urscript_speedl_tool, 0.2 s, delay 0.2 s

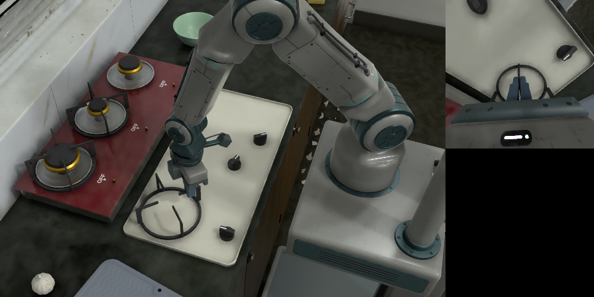R -67 1002 776, 0 100 0, 44 0 -90, 3. Camera 1067, 1 74 67, 100 -1 0

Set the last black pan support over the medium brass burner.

speedl(in_tool([0.045, -0.053, -0.134, 0.00, 0.00, 0.00]), a=5)
rq_move(254)
